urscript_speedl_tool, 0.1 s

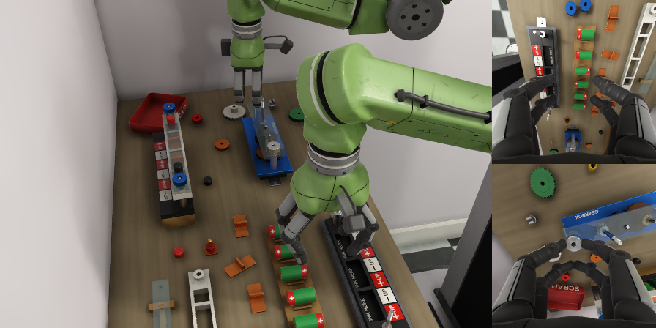R -11 592 896, 0 100 0, -7 0 -100, 19, tips 18 -17 146, 18 17 146, -18 6 142, -18 -6 142. L 91 533 441, 1 100 0, -98 1 -18, 56, tips 18 36 147, 18 -36 147, -18 -36 147, -18 36 147. Base. Camera 683, -2 66 75, 100 3 0

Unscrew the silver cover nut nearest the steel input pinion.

speedl(in_tool([0.002, -0.005, -0.001, 0.00, 0.01, 0.03]), a=5) # right
rq_move(247) # right
set_thumb([0.001, -0.034, 0.015]) # right
set_index([0.000, 0.034, 0.016]) # right
set_middle([0.000, 0.000, 0.000]) # right
set_ring([0.000, 0.000, 0.000]) # right
speedl(in_tool([0.000, 0.000, 0.000, 0.00, 0.00, 0.00]), a=5) # left
rq_move(141) # left
set_thumb([0.000, 0.000, 0.000]) # left
set_index([0.000, 0.000, 0.000]) # left
set_middle([0.000, 0.000, 0.000]) # left
set_ring([0.000, 0.000, 0.000]) # left
set_base([0.000, 0.000, 0.00])
